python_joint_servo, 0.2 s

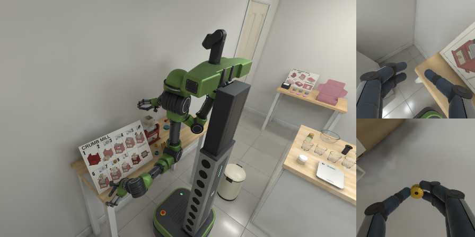R joints -37 7 133 -11 -104 -27, 507 95 294, 69 66 -31, -7 48 87, 16, tips 0 -17 145, 12 15 146, -12 17 146. L joints 101 -11 113 56 -107 41, 170 592 46, 41 50 -77, 78 -63 0, 32, tips 0 25 145, 12 -24 146, -12 -24 147. Torso joints 712. Base. Camera -421 886 981, 49 -69 -53, -76 -64 11
right.servo_j([-0.645, 0.131, 2.313, -0.193, -1.818, -0.467])
right.gripper.move(0.016)
right.move_thumb(0.000, -0.017, 0.145)
right.move_index(0.012, 0.015, 0.146)
right.move_middle(-0.012, 0.017, 0.146)
left.servo_j([1.754, -0.188, 1.981, 0.978, -1.871, 0.713])
left.gripper.move(0.032)
left.move_thumb(0.000, 0.025, 0.145)
left.move_index(0.012, -0.024, 0.146)
left.move_middle(-0.012, -0.024, 0.147)
torso.move(0.712)
base.move(0.000, 0.000, 0.000)

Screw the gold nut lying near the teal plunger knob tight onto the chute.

right.servo_j([-0.659, 0.147, 2.305, -0.217, -1.819, -0.664])
right.gripper.move(0.001)
right.move_thumb(0.000, -0.009, 0.142)
right.move_index(0.012, 0.011, 0.144)
right.move_middle(-0.012, 0.010, 0.143)
left.move_index(0.012, -0.025, 0.146)
